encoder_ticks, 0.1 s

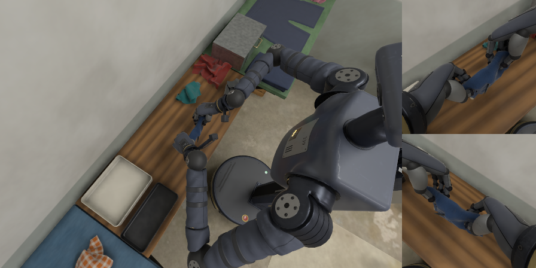R joints 60 35 -86 120 27 -65 83, 461 5 95, -2 29 -96, 97 24 5, 1, tips 14 41 123, 24 59 125, 6 56 124, -10 43 56, -22 42 51. L joints 27 46 -45 125 36 -64 51, 460 110 96, -2 -30 -95, -97 24 -5, 6, tips 16 -40 122, 21 -60 124, 4 -62 125, -12 -58 121, -28 -60 109. Torso joints 716. Base. Camera 311 347 876, 14 -35 -92, -85 -52 7
2734,2443,1071,3409,2355,1313,2995,1,14,41,123,24,59,125,6,56,124,-10,43,56,-22,42,51,2351,2577,1533,3472,2453,1320,2623,6,16,-40,122,21,-60,124,4,-62,125,-12,-58,121,-28,-60,109,716,0,0,2048

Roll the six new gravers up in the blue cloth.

2734,2444,1071,3409,2356,1313,2995,0,16,52,119,22,52,123,6,52,122,-10,43,56,-21,41,52,2351,2577,1533,3473,2453,1319,2623,5,16,-41,122,21,-59,124,4,-62,125,-12,-58,121,-28,-59,109,716,0,0,2049
